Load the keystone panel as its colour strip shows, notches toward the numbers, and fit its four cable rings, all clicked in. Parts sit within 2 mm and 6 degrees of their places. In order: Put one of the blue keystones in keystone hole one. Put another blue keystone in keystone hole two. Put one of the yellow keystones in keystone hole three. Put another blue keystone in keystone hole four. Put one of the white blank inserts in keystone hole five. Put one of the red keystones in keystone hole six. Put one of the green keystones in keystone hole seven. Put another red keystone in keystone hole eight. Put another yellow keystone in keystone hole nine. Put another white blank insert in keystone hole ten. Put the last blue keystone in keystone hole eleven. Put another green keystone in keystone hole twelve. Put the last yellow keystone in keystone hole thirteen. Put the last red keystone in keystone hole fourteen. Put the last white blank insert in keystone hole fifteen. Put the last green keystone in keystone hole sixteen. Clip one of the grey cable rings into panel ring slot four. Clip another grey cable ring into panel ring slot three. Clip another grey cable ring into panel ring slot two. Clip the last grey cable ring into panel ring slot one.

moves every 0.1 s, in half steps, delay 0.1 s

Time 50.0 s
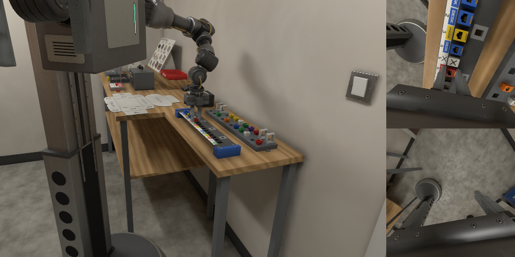C522 R459510326500600500476500403110e400427344 L506610552500600500593500537022e511510605

L500498500
L500492500
L500478500
L499468502
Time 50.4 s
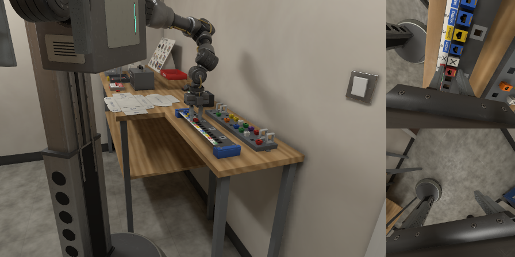C522 R459510326500600500476500403110e400427344 L506608552500600500593500537032e511509606

L507470508
L516480517
L531490533
L548498548
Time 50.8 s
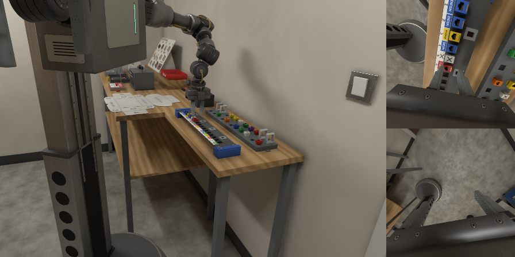C522 R459510326500600500476500403110e400427344 L509603555500600500593500537032e509505610

L562500564
L574500577e466474532
L578502581e472478526
L577504578e480486517
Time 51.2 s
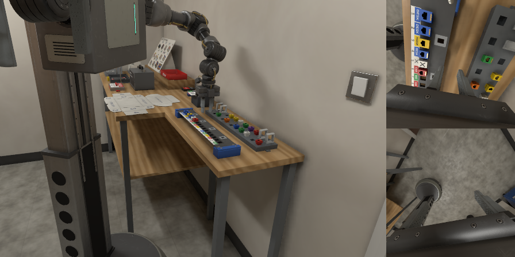C522 R459510327500600500476500403110e400427344 L523603570500600500593500537032e502500616

L568510569e492490507
L556514559e500498500
L540514540
L523514525
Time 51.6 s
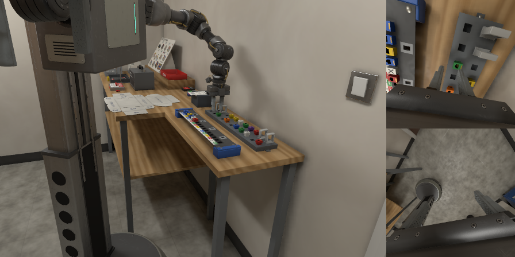C522 R459510326500600500476500403110e400427344 L535606583500600500593501537032e501500617

L513508511
L503502504
hold
hold
